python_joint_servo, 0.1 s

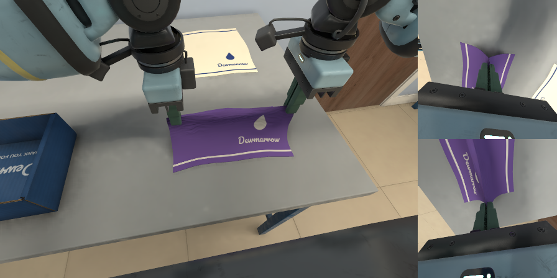R joints 133 51 -85 117 -81 97 -20, 466 -222 83, 0 0 -100, 100 -6 0, 2. L joints 131 15 -83 99 97 -97 -9, 477 9 82, -1 -2 -100, 100 -6 -1, 2. Torso joints 257. Base. Head -10 56. Camera 228 -12 364, 55 -10 -83, -17 -98 0
right.servo_j([2.329, 0.889, -1.479, 2.045, -1.412, 1.697, -0.341])
right.gripper.move(0.002)
left.servo_j([2.287, 0.269, -1.441, 1.719, 1.687, -1.692, -0.162])
left.gripper.move(0.002)
torso.move(0.257)
base.move(0.000, 0.000, 0.000)
head.move(-0.175, 0.979)

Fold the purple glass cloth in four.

right.servo_j([2.357, 0.840, -1.461, 1.980, -1.384, 1.729, -0.367])
right.gripper.move(0.001)
left.servo_j([2.329, 0.289, -1.436, 1.696, 1.724, -1.712, -0.181])
